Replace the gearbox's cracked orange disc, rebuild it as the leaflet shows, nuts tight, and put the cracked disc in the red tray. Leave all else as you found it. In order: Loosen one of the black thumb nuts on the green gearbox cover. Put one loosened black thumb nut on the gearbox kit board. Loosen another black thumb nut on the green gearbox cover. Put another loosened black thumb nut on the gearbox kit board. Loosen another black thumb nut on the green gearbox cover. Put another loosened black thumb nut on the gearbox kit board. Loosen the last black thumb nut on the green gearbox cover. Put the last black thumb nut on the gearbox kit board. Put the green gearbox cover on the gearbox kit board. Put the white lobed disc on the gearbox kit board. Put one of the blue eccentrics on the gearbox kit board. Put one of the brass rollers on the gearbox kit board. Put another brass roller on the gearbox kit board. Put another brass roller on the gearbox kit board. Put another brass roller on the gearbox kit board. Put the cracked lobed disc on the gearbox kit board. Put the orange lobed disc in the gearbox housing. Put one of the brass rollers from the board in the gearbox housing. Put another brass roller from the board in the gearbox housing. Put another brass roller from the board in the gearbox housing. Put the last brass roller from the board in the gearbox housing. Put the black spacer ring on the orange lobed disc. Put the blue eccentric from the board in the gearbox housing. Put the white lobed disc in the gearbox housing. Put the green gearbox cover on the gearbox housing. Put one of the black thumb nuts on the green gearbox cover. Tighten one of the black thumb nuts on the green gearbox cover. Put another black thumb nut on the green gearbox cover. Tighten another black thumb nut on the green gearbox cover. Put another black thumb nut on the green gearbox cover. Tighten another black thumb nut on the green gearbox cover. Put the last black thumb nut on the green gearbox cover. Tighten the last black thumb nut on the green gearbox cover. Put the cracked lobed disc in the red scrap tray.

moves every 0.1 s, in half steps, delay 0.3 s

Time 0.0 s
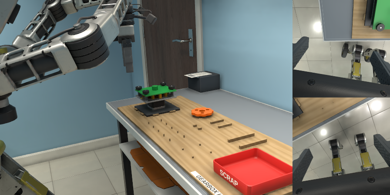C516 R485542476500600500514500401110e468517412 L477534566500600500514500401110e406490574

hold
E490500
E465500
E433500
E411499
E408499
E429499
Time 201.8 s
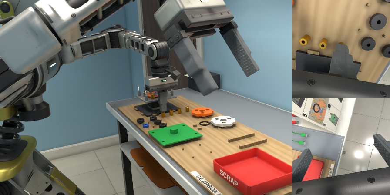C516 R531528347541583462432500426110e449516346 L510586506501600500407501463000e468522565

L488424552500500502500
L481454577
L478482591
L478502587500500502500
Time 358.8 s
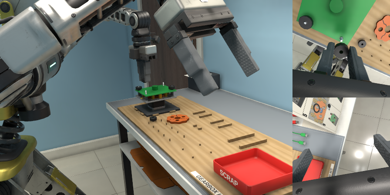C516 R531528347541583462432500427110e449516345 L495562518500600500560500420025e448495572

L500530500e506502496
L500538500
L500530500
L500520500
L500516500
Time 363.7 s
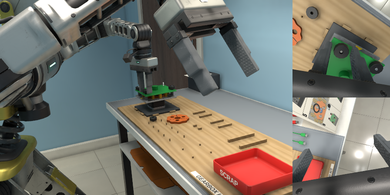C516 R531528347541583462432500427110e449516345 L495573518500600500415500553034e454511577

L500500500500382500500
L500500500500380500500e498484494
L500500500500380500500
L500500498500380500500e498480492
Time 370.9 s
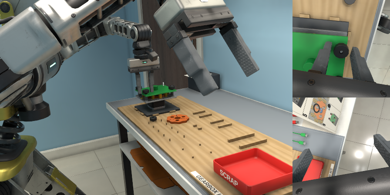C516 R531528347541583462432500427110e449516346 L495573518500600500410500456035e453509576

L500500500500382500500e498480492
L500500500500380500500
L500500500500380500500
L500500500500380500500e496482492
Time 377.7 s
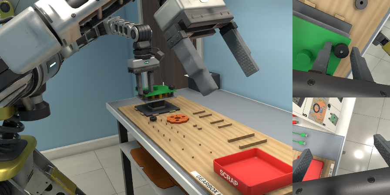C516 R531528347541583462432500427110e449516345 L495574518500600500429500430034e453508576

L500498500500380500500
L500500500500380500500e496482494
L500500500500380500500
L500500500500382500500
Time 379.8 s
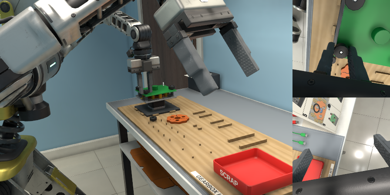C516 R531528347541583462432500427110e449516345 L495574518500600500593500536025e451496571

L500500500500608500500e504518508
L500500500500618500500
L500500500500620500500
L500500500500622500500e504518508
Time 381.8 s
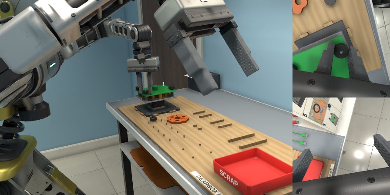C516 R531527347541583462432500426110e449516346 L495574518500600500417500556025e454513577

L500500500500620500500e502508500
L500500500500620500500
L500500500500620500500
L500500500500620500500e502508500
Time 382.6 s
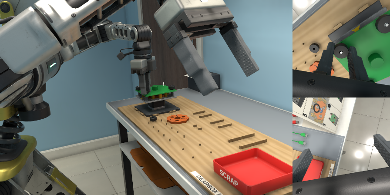C516 R531528347541583462432500427110e449516346 L495574518500600500561500579025e455517578

L500500500500494500515
L500500500500484500509
L500500500500446500500
L500500500500408500500e500490496
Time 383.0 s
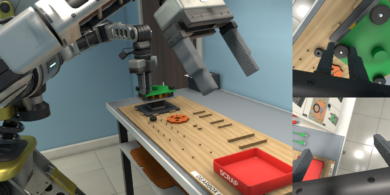C516 R531527347541583462432500427110e449516346 L495574518500600500562500579026e455517578

L500500500500388500500
L500500500500384500500
L500500500500384500500e500484494
L500500500500386500500
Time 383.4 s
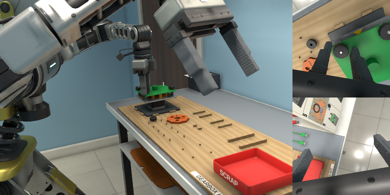C516 R531528347541583462432500427110e449516346 L495574518501600500498500600034e454516578

L500498500500386500500
L500500500500384500500e500490496
L500500500500384500500
L500500498500386500500
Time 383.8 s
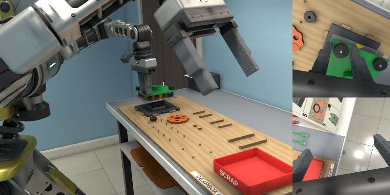C516 R531528347541583462432500427110e449516345 L495574518500600500424500565034e454514577

L500500500500386500500e498486496
L500500500500384500500
L500500500500384500500
L500500500500384500500e498486494
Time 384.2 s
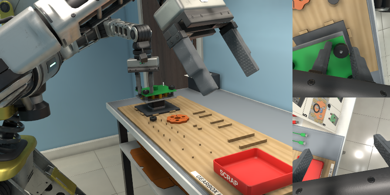C516 R531528347541583462432500427110e449516345 L495574518500600500400500497034e454511577

L500500500500384500500
L500500500500386500500e496480494
L500500500500386500500
L500500500500384500500
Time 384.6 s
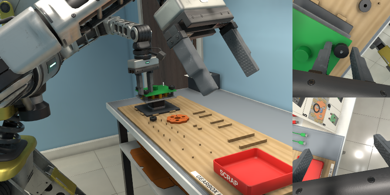C516 R531528347541583462432500427110e449516346 L495574518500600500437500422034e453508576

L500500500500384500500e496486496
L500500500500384500500
L500500500500386500500e496482494
L500500500500394500500
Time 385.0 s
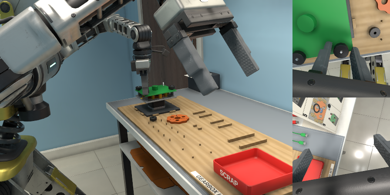C516 R531528347541583462432500426110e449516346 L495574518500600500517500401034e453505575

L500498500500432500500
L500500500500474500500
hold
hold
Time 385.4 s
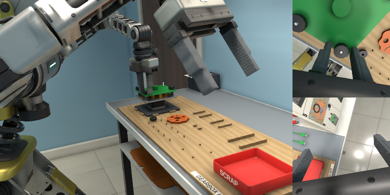C516 R531528347541583462432500426110e449516346 L495574518500600500578500437034e452502573

L500500500500500500480
hold
hold
hold
L500500500500508500500
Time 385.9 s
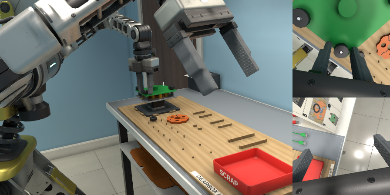C516 R531528347541583462432500427110e449516346 L495574518500600500578500438025e452502573

L500500500500548500500
L500500500500590500500e500510506
L500500500500612500500
L500500500500616500500
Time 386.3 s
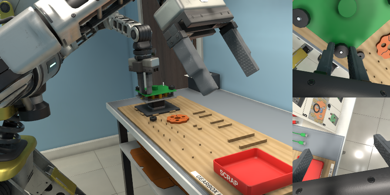C516 R531528347541583462432500427110e449516346 L495574518500600500574500433025e453503574

L500500500500616500500e502514506
L500500500500616500500
L500500500500616500500e502512506
L500500500500616502500
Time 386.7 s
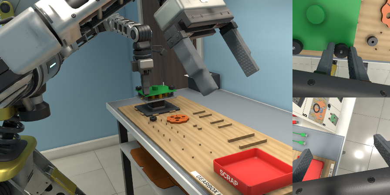C516 R531528347541583462432500426110e449516346 L495574518500600500492500400025e453506575

L500500500500616502500
L500500500500616500500e500512504
L500500500498616500500
L500500500500616502500
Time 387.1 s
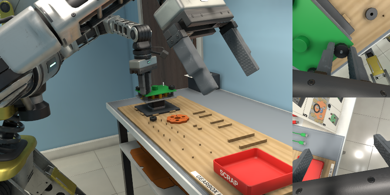C516 R531528347541583462432500427110e449516345 L495574518500600501420500440025e454510576

L500500500500616502500e502510504
L500500500500616502500
L500500500500616502500e502508502
L500500500500616502500
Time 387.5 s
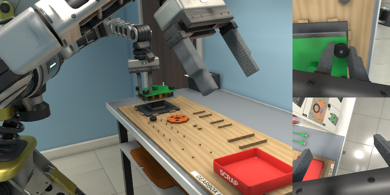C516 R531527347541583462432500426110e449516346 L495574518500600500402500521025e454512577

L500500500500616500500
L500500500500616500500e502506500
L500500500500616502500
L500500500500610500500
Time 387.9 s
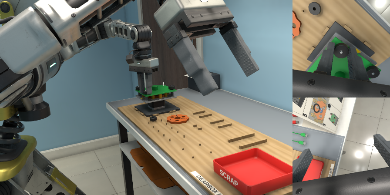C516 R531528347541583462432500426110e449516346 L495574518500600500443500582025e454515577

L500500500500570500500
L500500500500528500500
hold
hold
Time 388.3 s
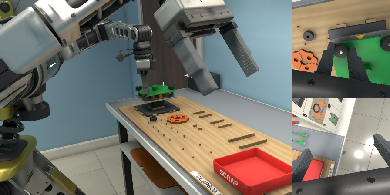C516 R531528347541583462432500426110e449516345 L495574518500600500520500598023e455517578

L500500500500502500515
L500500500500502500511
hold
hold
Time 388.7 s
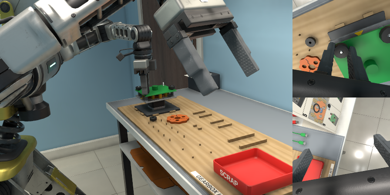C516 R531528347541583462432500427110e449516345 L495574518500600500522500597024e455517578

L500498500
L500480500
L500462498500498500500
L500456494500484500500e498476494
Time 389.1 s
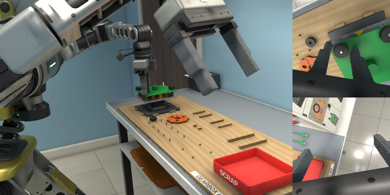C516 R531528347541583462432500427110e449516345 L495574518500600500523500597034e455517578

L502462490500470500500e500472490
L505476486500454500500
L505492482500442500500
L505500480500436500500
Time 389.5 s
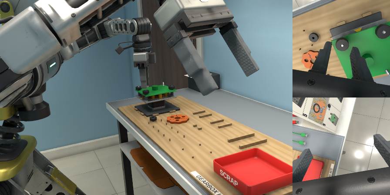C516 R531528347541583462432500427110e449516345 L496565517500600500508500600034e455512576

L507500478500434500500
L507500478500432500500e511482482
L505500480500432500500e509480480
L505500480500432500500e509484482
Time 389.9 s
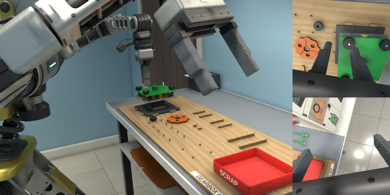C516 R531527347541583462432500427110e449516346 L497565512500600500462500592034e457510573

L507500478500432500500e511488482
L507500478500432500500e511486480
L505500478500432500500
L505500480500432500500
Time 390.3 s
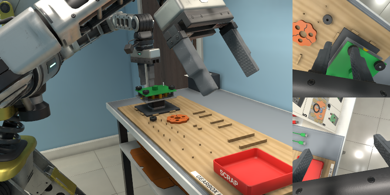C516 R531528347541583462432500427110e449516346 L498565508500600500422500562034e459507569

L507500480500432500500
L507500478500432500500e509482478
L505500478500432500500e507480478
L505508478500434500500e509486478
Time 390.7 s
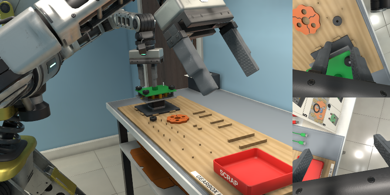C516 R531527347541583462432500427110e449516346 L499565504500600500403500523034e461504565

L505522480500438500500
L505550486500456500500
L502576494500474500500
L500572498500488500500
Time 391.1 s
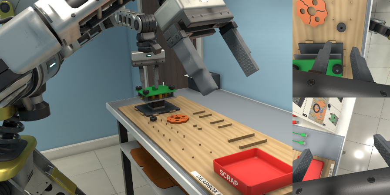C516 R531528347541583462432500427110e449516345 L500567499500600500403500475034e463501560

L500548498e510514496
L500522498
hold
hold
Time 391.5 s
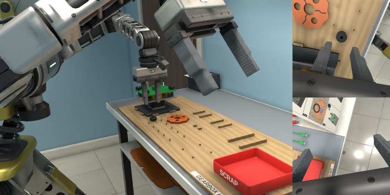C516 R531527347541583462432500426110e449516346 L500580498500600500407500463034e467506559

hold
L500520500
L498540500
L498548500
L500544500
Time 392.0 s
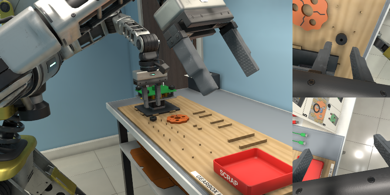C516 R531528347541583462432500426110e449516345 L501581498500600500407500463034e468507559

L500536500
L500526500
L500514500
hold
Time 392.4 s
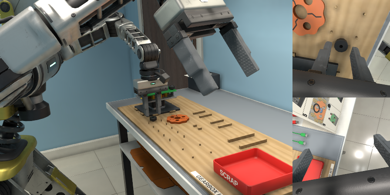C516 R531528347541583462432500427110e449516345 L500592498500600500407500463034e470512558

hold
L500500500
L500500500500500500480
hold
hold
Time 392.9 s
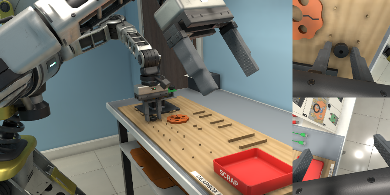C516 R531528347541583462432500426110e449516345 L500594498500600500407500463034e470513558

hold
L500496500
L500482500e494484500
L500462500
L500440500
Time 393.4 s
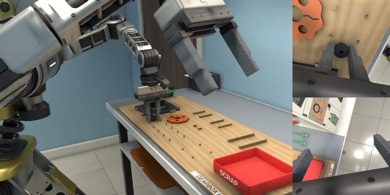C516 R531528347541583462432500427110e449516345 L500593498500600500407500463025e470513558

L500420500
L502402502500496500500e476456507
L502394508500490500500e472452505
L507414526500472500500
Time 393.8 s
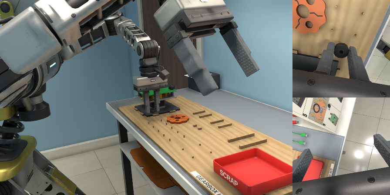C516 R531527347541583462432500427110e449516346 L500581498500600500407500463025e467507559

L512444547500450500500
L515474559500436502500
L515492563500432500500e473494527
L515500563502432500500e475494525
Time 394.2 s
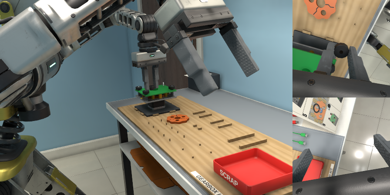C516 R531528347541583462432500427110e449516346 L502563504500600500417500445025e461499562

L517500563502432500500e477498523
L517500563500430500500e477502523
L515500563500430500500e477502523
L515500563500432500500e481502519
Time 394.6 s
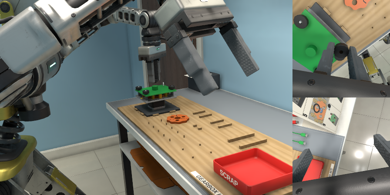C516 R531527347541583462432500426110e449516345 L505562517500600500454500411025e456499568

L517500563500432500500e481502517
L517500563500432500500e483512521
L515500563502432500500e489520522
L513502559502436500500e489516518
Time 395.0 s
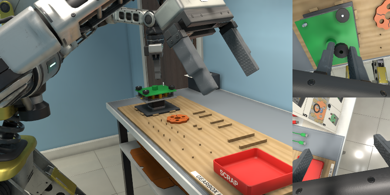C516 R531528347541583462432500426110e449516346 L509562530500600499504499400025e451499573

L514500551500444500500
L510498536500458500500
L507500524500472500500e498516510
L503500514500486500500e500516510
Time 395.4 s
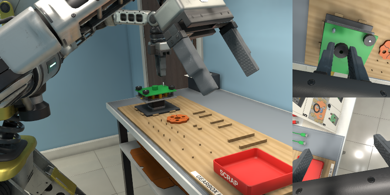C516 R531528347541583462432500427110e449516346 L513562544500600499552500415025e449502576

hold
hold
hold
hold
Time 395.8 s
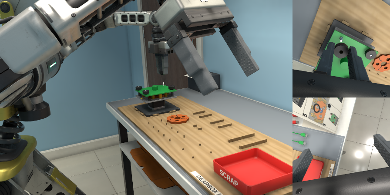C516 R531527347541583462432500426110e449516346 L513562546500600499560500420025e448505578

hold
L500520498
L500538498502500500500
L500540500
L500526500500500498500
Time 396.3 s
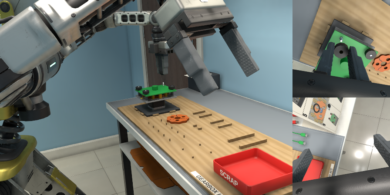C516 R531528347541583462432500427110e449516345 L513564546500600499560500420025e449505578

L498516500
L500512502
L500516500
L500518500
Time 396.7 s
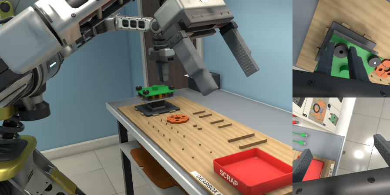C516 R531527347541583462432500427110e449516345 L513570546501600500560500420025e449508579

hold
hold
L500502498
hold
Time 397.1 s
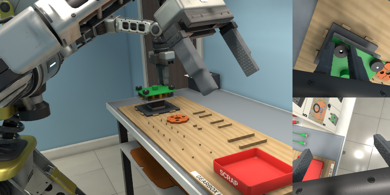C516 R531528347541583462432500426110e449516345 L513573546500600500560500420025e449509579

L500502498500508500500
L500502498500546500500
L500502498500586500500e502504500
L500502498500606500500
L500502498500612500500
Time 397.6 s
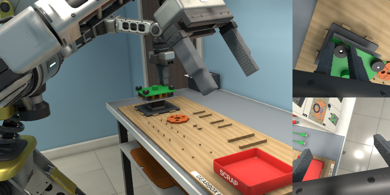C516 R531527347541583462432500426110e449516345 L513573546500600500549500413025e449509579

L500502498500612500500e502510502
L500502498500612500500
L500502500500612500500
L500502500500612500500e502508502
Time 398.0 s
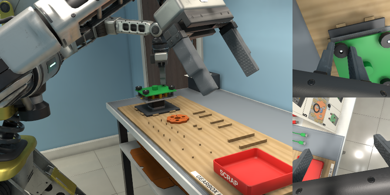C516 R531527347541583462432500426110e449516346 L513573546500600500472500404025e450511580

L500502500500612500500
L500502498500612500500
L500502500500610500500e502506500
L500502500500610500500
